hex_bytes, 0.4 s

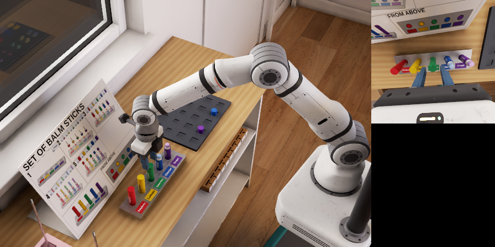R -115 1238 1032, 1 100 0, 49 0 87, 36. Camera 2148, 0 72 70, 100 0 0

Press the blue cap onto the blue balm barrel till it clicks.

7AEACE5DB800800800ABE
